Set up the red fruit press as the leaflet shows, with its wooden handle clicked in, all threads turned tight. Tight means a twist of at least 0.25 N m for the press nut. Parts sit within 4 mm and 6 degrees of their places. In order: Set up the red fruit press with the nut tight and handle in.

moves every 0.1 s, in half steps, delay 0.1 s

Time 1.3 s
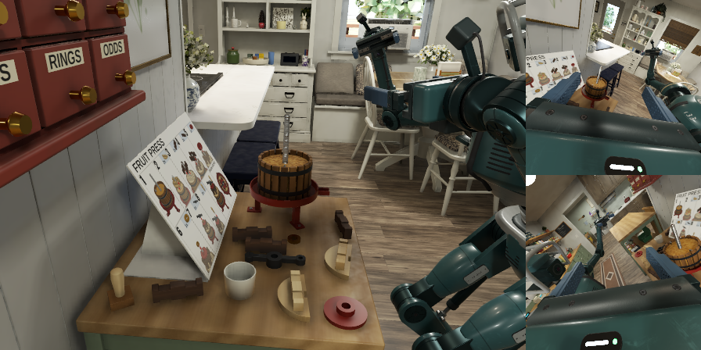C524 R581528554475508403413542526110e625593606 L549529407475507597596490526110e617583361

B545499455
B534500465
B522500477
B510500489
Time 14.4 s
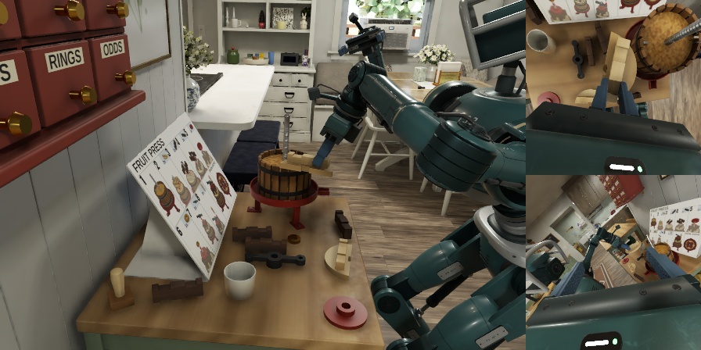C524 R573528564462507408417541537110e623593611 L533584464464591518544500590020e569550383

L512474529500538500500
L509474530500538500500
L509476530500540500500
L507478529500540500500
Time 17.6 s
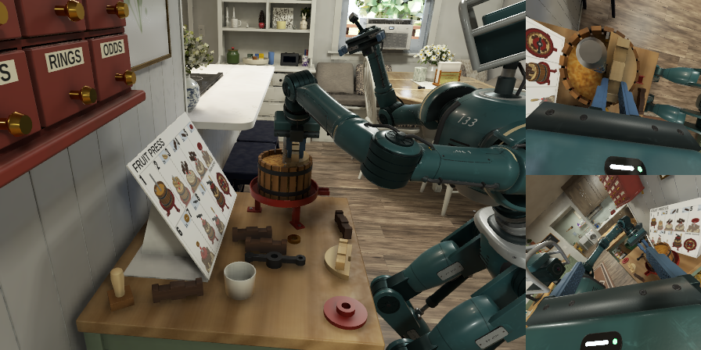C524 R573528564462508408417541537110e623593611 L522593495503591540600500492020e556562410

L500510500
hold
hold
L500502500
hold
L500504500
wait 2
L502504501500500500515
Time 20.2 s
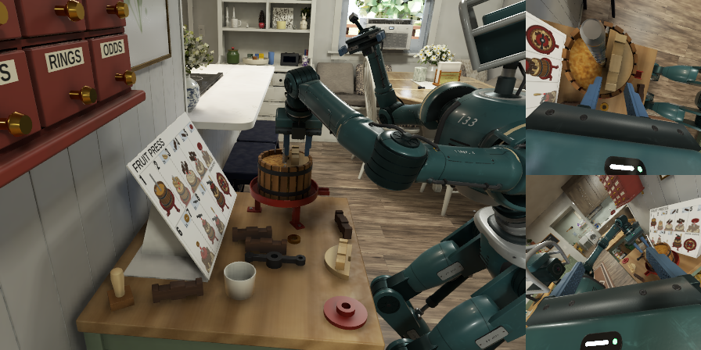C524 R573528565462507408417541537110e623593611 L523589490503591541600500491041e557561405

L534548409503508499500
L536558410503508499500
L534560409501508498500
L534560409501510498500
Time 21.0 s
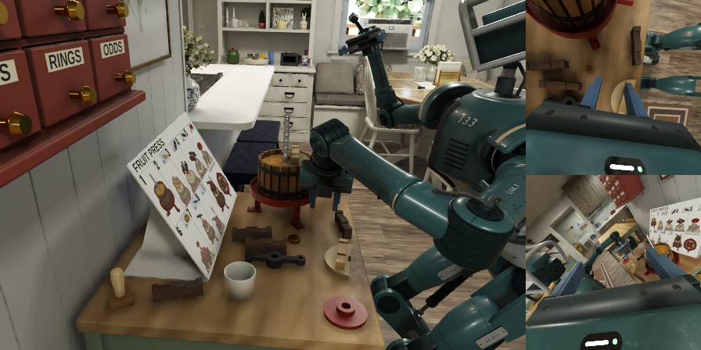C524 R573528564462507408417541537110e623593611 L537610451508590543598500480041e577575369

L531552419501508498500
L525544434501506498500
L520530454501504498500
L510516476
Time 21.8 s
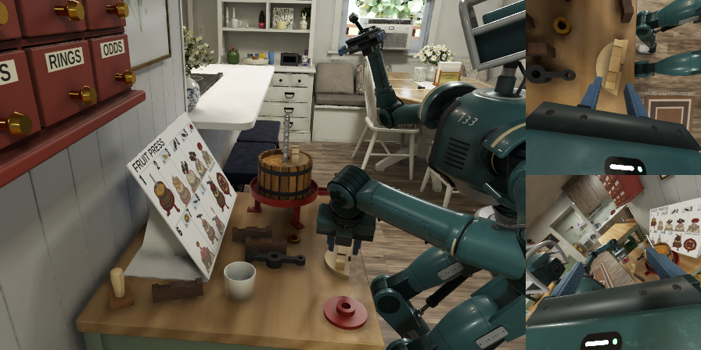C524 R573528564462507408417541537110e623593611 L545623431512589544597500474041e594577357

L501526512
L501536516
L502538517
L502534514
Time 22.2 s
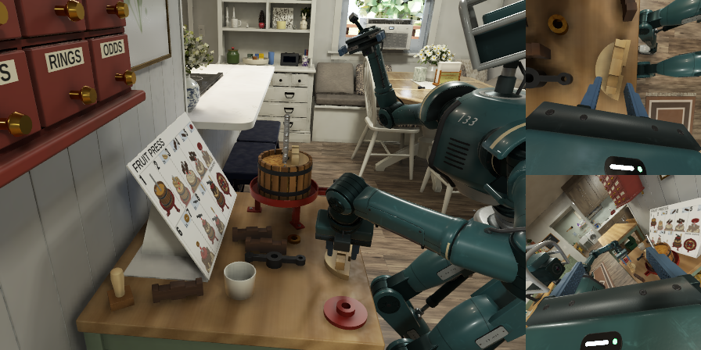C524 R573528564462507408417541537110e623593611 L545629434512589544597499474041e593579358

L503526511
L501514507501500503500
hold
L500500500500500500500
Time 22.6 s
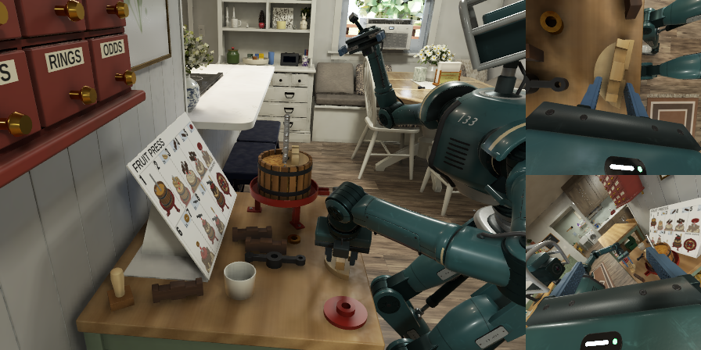C524 R573528564462507408417541537110e623593611 L546634436511589544597500474041e592581358

hold
L500500500500500500460
hold
hold
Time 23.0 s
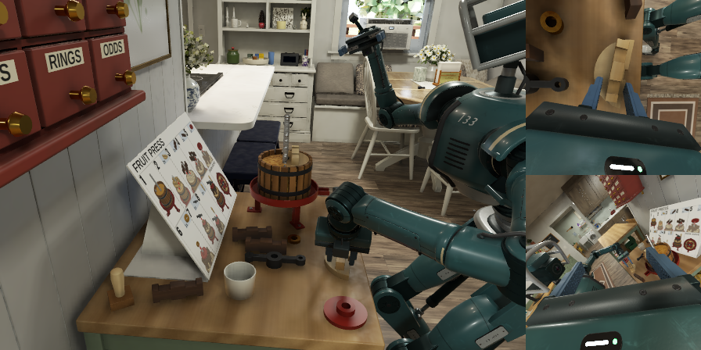C524 R573528564462507408417541537110e623593611 L546634436511589544597500474034e592581358

hold
hold
hold
L500496500
L497478501
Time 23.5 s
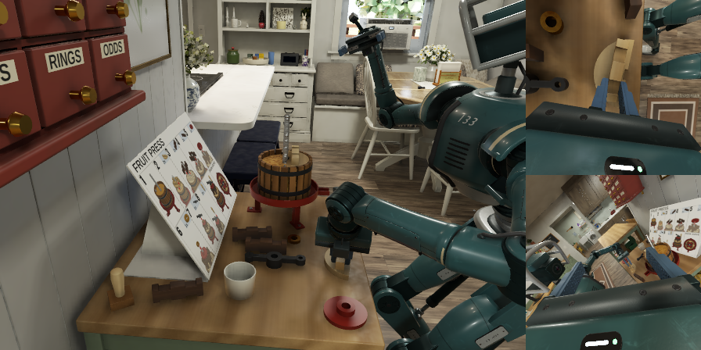C524 R573528564462507408417541537110e623593611 L546634436511589544597500474020e592581358

L490454502
L472436506500498500500
L450428510500496500500
L432428514500496500500
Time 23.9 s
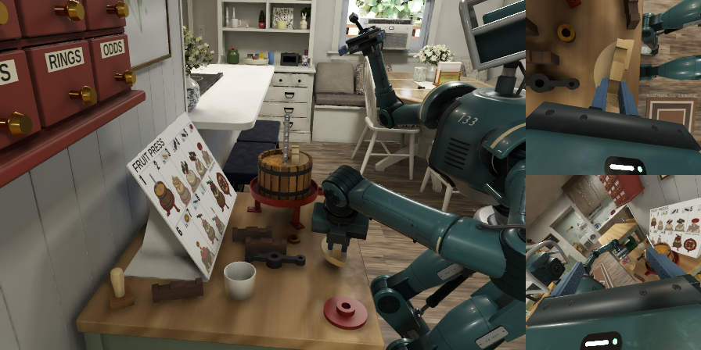C524 R573528564462507408417541537110e623593611 L542623436511589544597500475020e590579359

L424430516500496500500
L422430520500494500500e445474545
L423430518e444468552
L422430520500496500500e446468555
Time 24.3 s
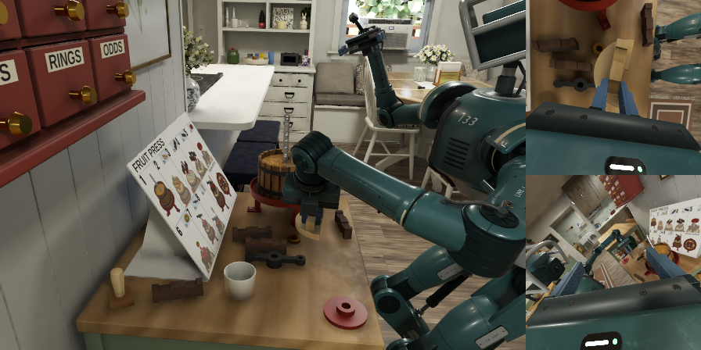C524 R573528564462507408417541537110e623593611 L526608440510589544598500479020e579575368

L423432527500494500500
L428436539499492502500
L433438551499494502500
L443446565499494502500
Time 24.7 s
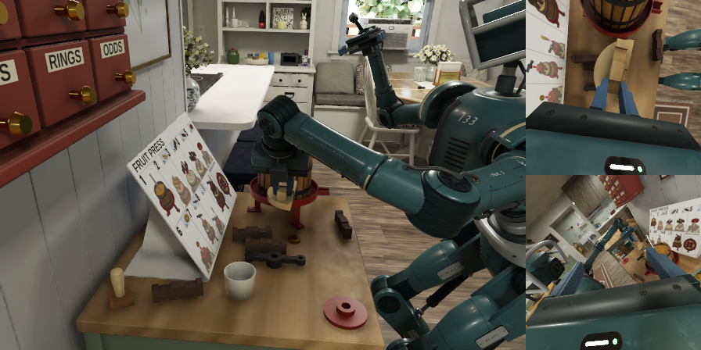C524 R573528564462507408417541537110e623593611 L510594447509589544598499482020e567568381

L454452580502492501500
L465464592502492501500
L477472599499494502500
L489484603499494502500
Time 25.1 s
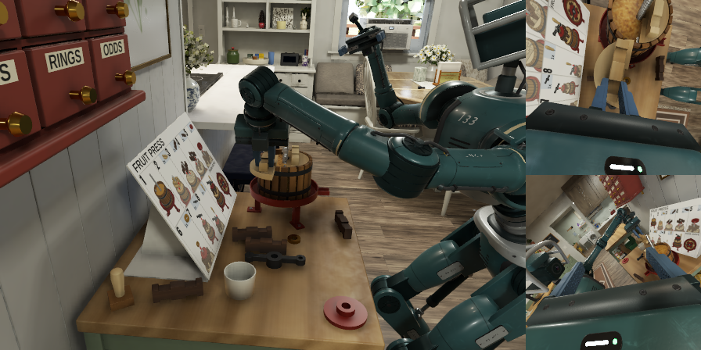C524 R573528564462508408417541537110e623593611 L501585464507589545599499487020e558561400

L499490606502494501500
L503496601502494501500
L507498594
L507498573500496500500
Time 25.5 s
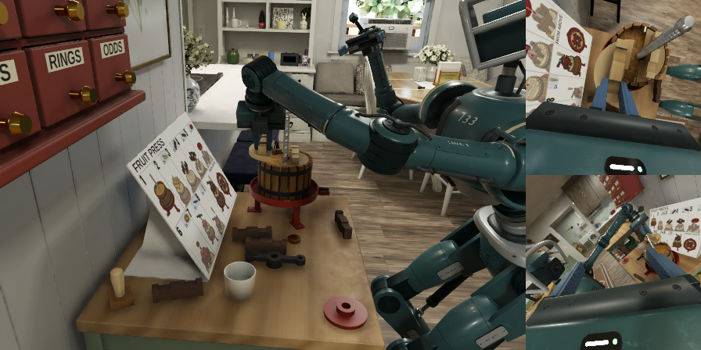C524 R573528564462508408417541537110e623593611 L501583485505589545600500491020e555558416

L504500552
L502500526
hold
hold
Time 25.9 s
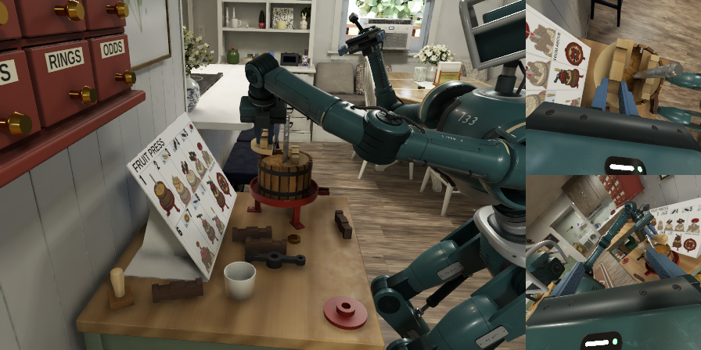C524 R573528565462507408417541537110e623593611 L501583495504589545600499492020e555557425

hold
L516510504502500501500
L532520508
L537522506
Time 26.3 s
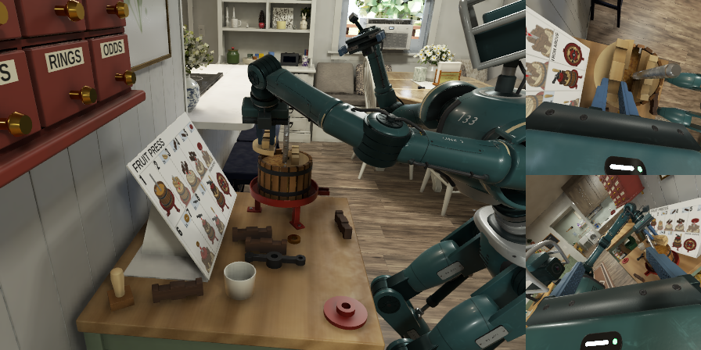C524 R573528565462507408417541537110e623593611 L504585495504589546600500492020e555557424

L531520505500498500500
L519522503
L506522501500500500500
L500520500
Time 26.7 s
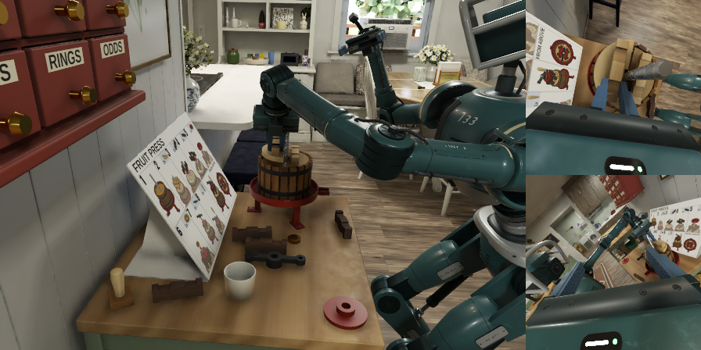C524 R573528564462507408417541537110e623593611 L509589496503589546600500493020e555561417

L500520500
L500520500
L500520500
L500512500
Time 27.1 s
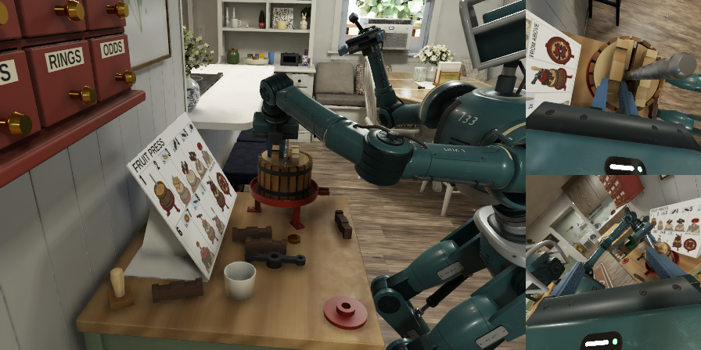C524 R573528564462507408417541537110e623593611 L509594496503589546600500493020e554563416

hold
hold
L500500500500500500515
hold
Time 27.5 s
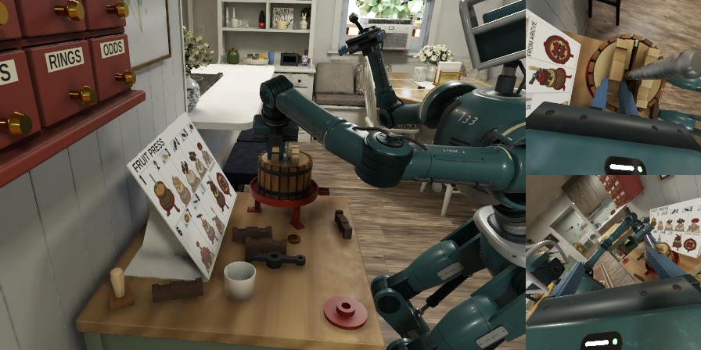C524 R573528564462507408417541537110e623593611 L509595496503589546600500493020e554564416

hold
hold
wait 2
L499476488500500500495
L496456473500498500500
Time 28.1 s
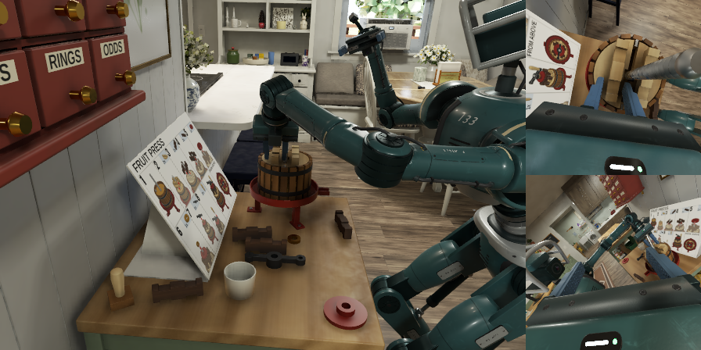C524 R573528564462507408417541537110e623593611 L509595496503589546600500493035e554564416

L489458451502486501500
L482478436502472501500
L475500431500464500500e517494434
L475516435500462500500
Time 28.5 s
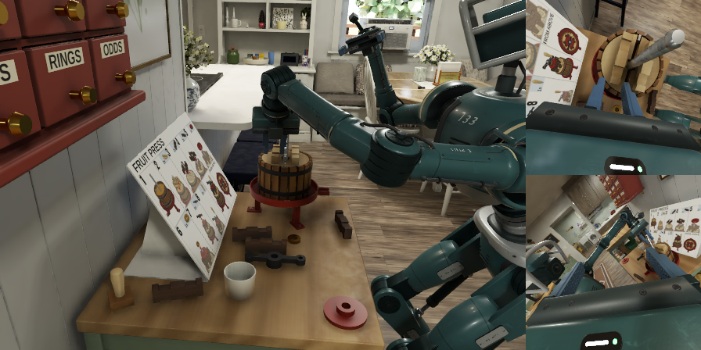C524 R573528564462507408417541537110e623593611 L507587487498589546600501503030e556561409

L475522440502460501500
L475524440502460501500
L476524438500462500500
L476524438500462500500
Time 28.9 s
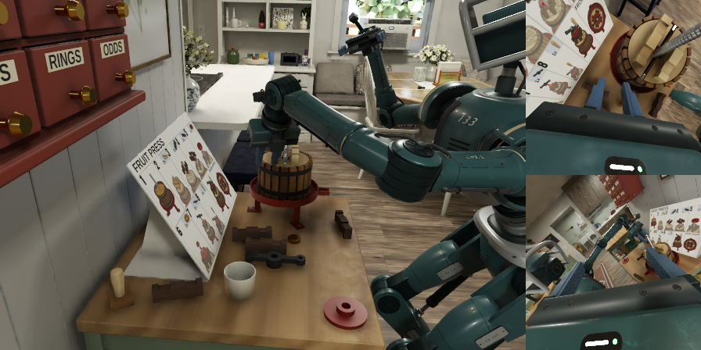C524 R573528564462507408417541537110e623593611 L502591474484588544595501532030e560562396

L476524438501462503500
L477524436501462503500
L477524436500462500500
L476524438500460500500
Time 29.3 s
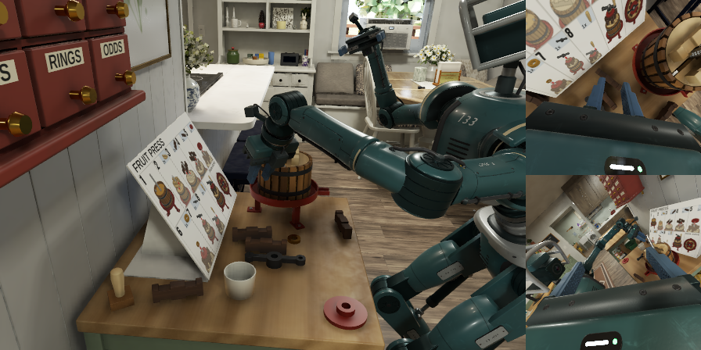C524 R573528564462507408417541537110e623593611 L497596460472588539582502557030e564564387

L475526440502460501500
L475526440502462501500
L475526440500462500500
L474526441500462500500
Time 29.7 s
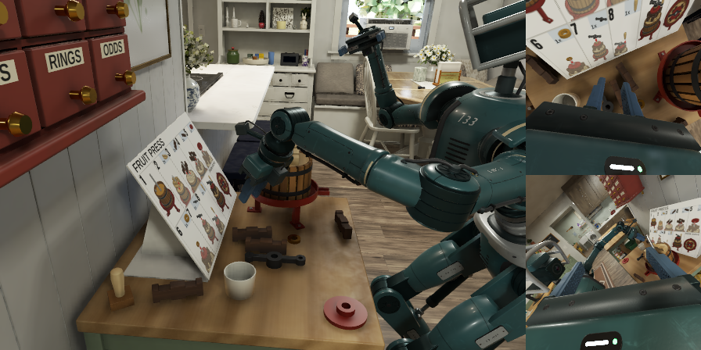C524 R573528564462507408417541537110e623593611 L492602447462587530563501578030e567566381

L473528443500462500500
L471530444502460501500
L470530446501460503500
L469530447499462502500
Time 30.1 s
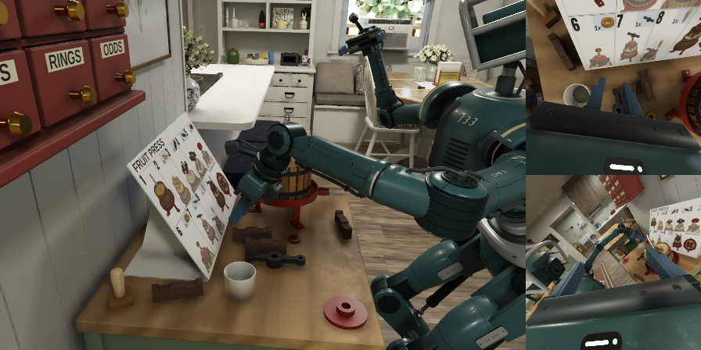C524 R573528564462507408417541537110e623593611 L486608435455587518538500592030e569568378

L468532449500462500500
L466534453502462501500
L465534455501460503500
L464536456499460502500
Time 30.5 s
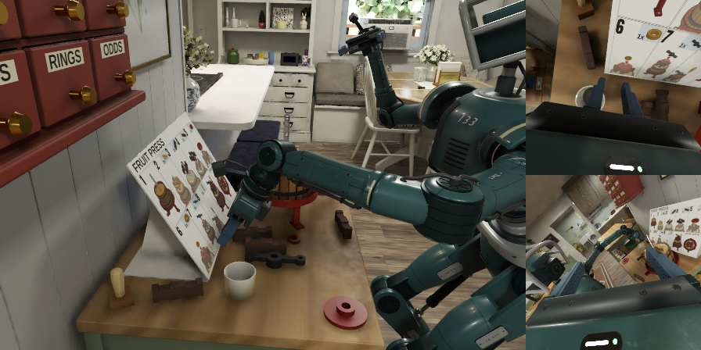C524 R573528564462507408417541537110e623593611 L479615424451587505511500599030e568570379

L464536461500462500500e481506528
L464534465502466501500e482508529
L471528473501472503500e484506526
L480522483500480500500e488508523
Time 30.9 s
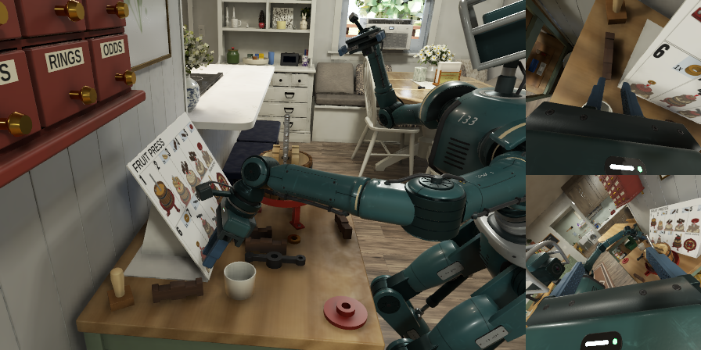C524 R573528565462507408417541537110e623593611 L472622415451587492483499599030e565572385

L489510492500490500500
hold
hold
L500500500
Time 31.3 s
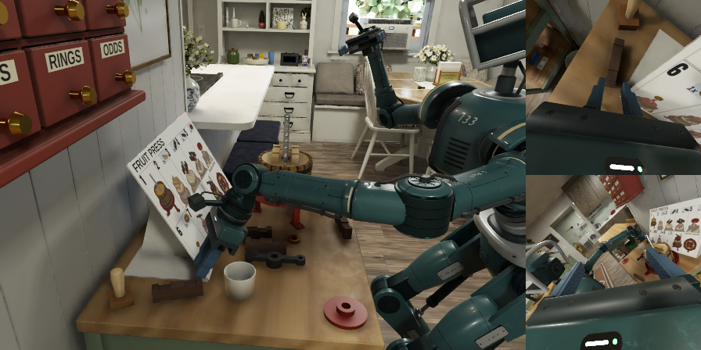C524 R573528564462507408417541537110e623593611 L469625413452587488474499597030e563573388

L498502499
L493512496
L487524495
L483532493
L480534494497500501500
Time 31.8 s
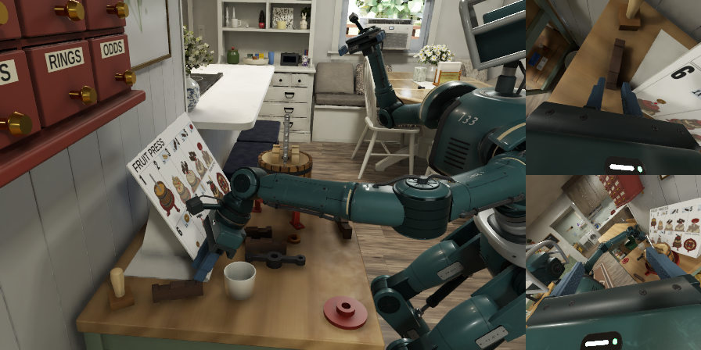C524 R573528564462507408417541537110e623593611 L467628412452587488474499597030e562574389

L483530493
L487524495
L493514496
hold
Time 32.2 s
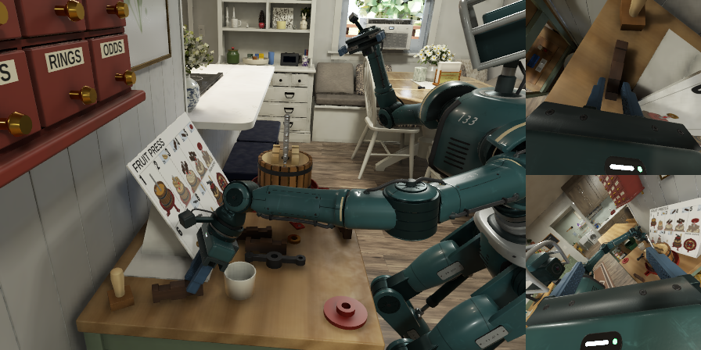C524 R573528564462507408417541537110e623593611 L464634411451586487474500597030e561578393

hold
hold
L501500498500500500471
hold
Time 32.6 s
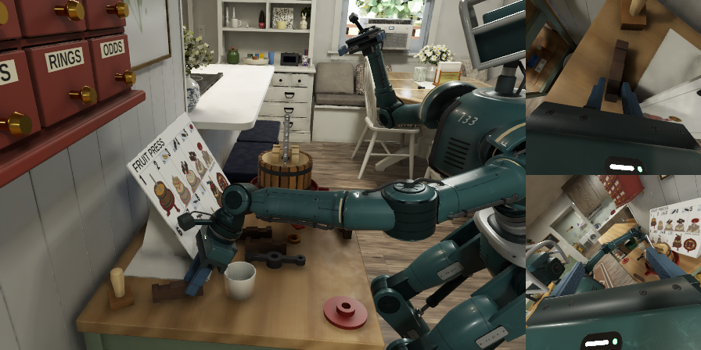C524 R573528564462507408417541537110e623593611 L464635411451586487474500597030e561578393

L500500500
hold
L500496500
L499474502
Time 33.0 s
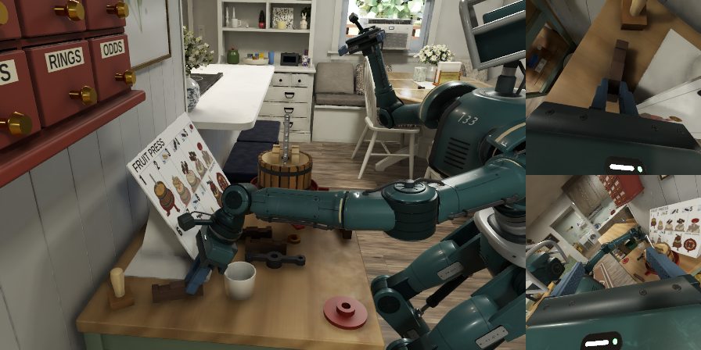C524 R573528564462507408417541537110e623593611 L464634411451586487474500597020e561578393

L503446504
L511418510500502500500
L518404516500504500500
L525394522
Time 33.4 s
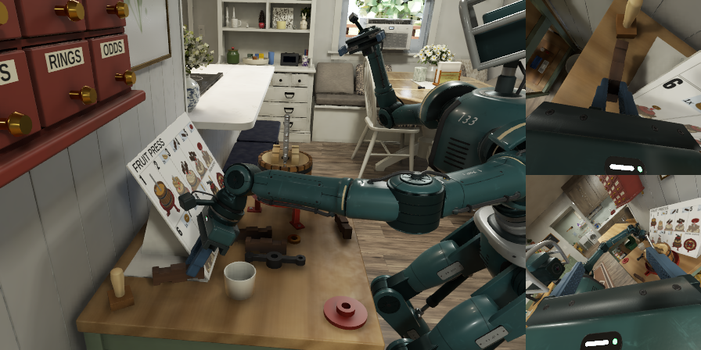C524 R573528564462507408417541537110e623593611 L465622412451586487475500597019e561573392

L527392526501504498500
L527392526501504498500
L527392526500504500500
L528390528500506500500
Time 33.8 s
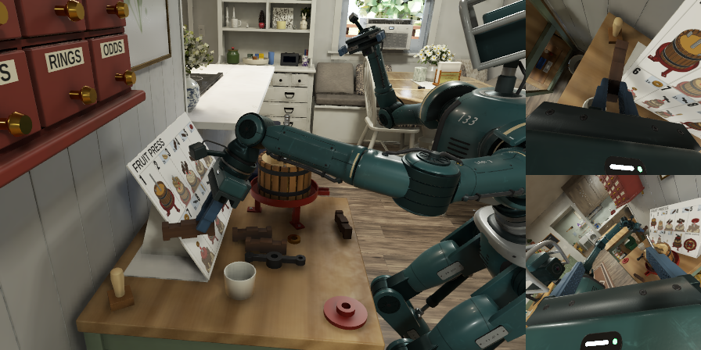C524 R573528564462507408417541537110e623593611 L471599418451586489478500598019e563564389

L529392527
L526392527500504500500
L527392526498504499500
L527392526500506500500
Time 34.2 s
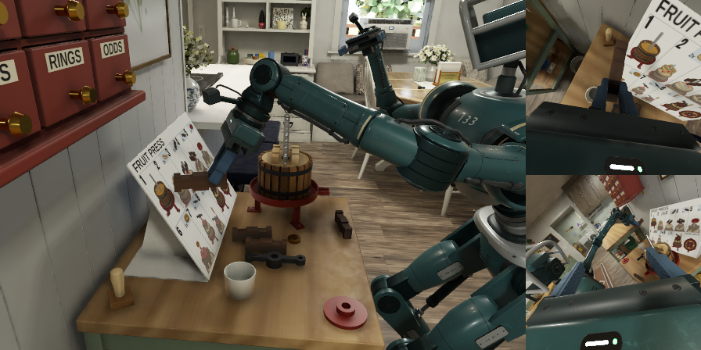C524 R573528564462507408417541537110e623593611 L476576423450586491481500598019e564554390

L528390528500506500500
L529394531500504500500e509440534
L532396535500504500500
L535400541500504500500
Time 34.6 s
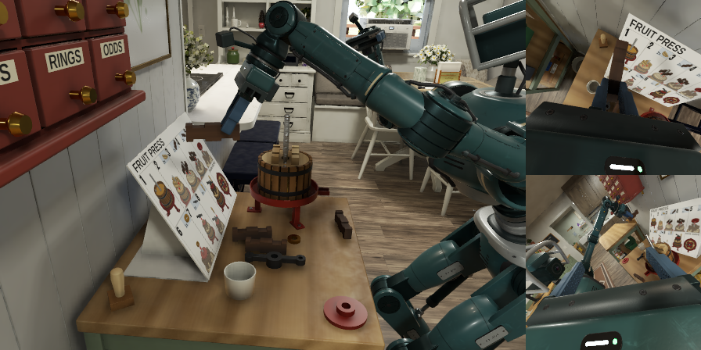C524 R573528564462508408417541537110e623593611 L483553430450586493485500599019e565542396

L541406551500506500500
L546416563498506499500
L550428572500506500500
L555442581500506500500
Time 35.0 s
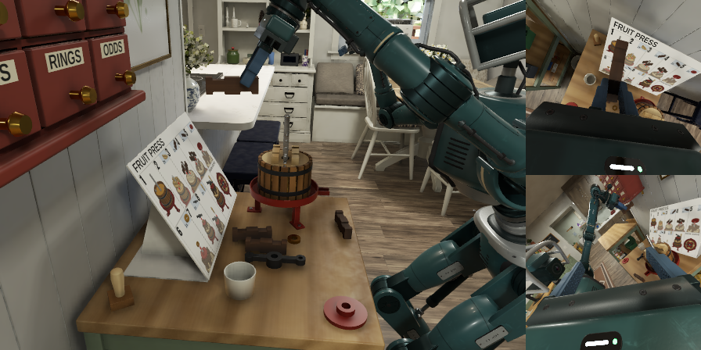C524 R573528564462507408417541537110e623593611 L492534441450587495489500599019e568531406

L556456586500504500500
L559472594500504500500
L560482597500506500500e513474543
L560492597500506500500e518472543
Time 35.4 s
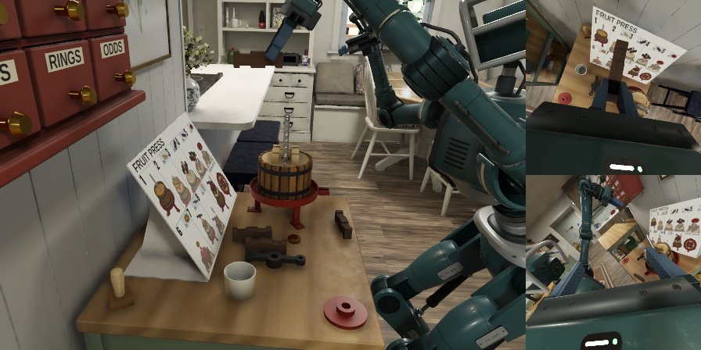C524 R573528564462507408417541537110e623593611 L504526460450586496493500600019e570524416

L559498599500506500500e521472545
L558504600e520476549
L556510600501504498500e516482551
L553526598501506498500e508496549
